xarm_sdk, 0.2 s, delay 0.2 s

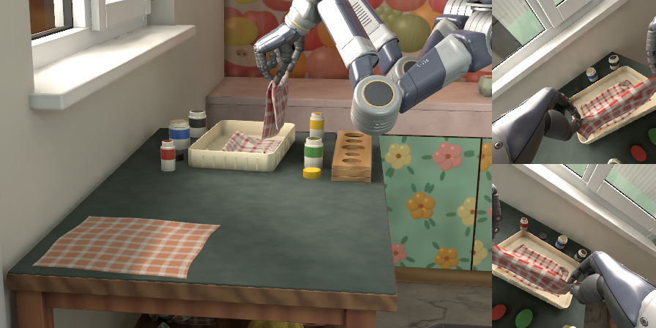R 526 -87 980, 1 13 -99, 100 -9 0, 0, tips 12 42 123, 19 52 124, 6 45 63, -10 43 56, -22 41 51. L 543 109 980, -1 -13 -99, -100 9 0, 0, tips 17 -40 123, 20 -52 124, 6 -45 63, -10 -43 56, -22 -42 51. Base. Camera 374 1922 1278, 12 -96 -26, -99 -13 0
right.set_servo_cartesian([526.1, -86.9, 979.7, 179.9, -7.3, 84.6])
right.set_gripper_position(0)
right.move_thumb(11.7, 41.5, 122.6)
right.move_index(19.3, 51.5, 124.3)
right.move_middle(6.4, 45.3, 62.7)
right.move_ring(-10.5, 42.6, 55.8)
right.move_little(-22.0, 41.4, 50.9)
left.set_servo_cartesian([542.6, 109.2, 979.9, -179.8, -7.5, -95.0])
left.set_gripper_position(0)
left.move_thumb(17.2, -40.2, 122.9)
left.move_index(20.3, -51.9, 124.3)
left.move_middle(6.4, -44.9, 62.5)
left.move_ring(-10.1, -43.5, 55.7)
left.move_little(-21.9, -41.5, 51.1)
base.move(0.0, 0.0, 0.0)

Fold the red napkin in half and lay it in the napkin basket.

right.set_servo_cartesian([528.2, -87.4, 956.7, 180.0, -7.3, 85.1])
right.move_thumb(16.9, 57.1, 116.2)
right.move_index(19.9, 35.4, 116.6)
right.move_middle(6.3, 45.4, 62.7)
right.move_ring(-10.7, 42.6, 55.8)
right.move_little(-21.3, 40.6, 51.6)
left.set_servo_cartesian([544.7, 107.4, 956.9, -179.8, -7.5, -95.0])
left.move_thumb(16.9, -56.0, 116.4)
left.move_index(19.6, -35.9, 116.6)
left.move_middle(6.4, -44.7, 62.7)
left.move_ring(-10.0, -43.1, 55.6)
left.move_little(-21.5, -41.5, 51.1)
base.move(0.0, -0.1, 0.0)
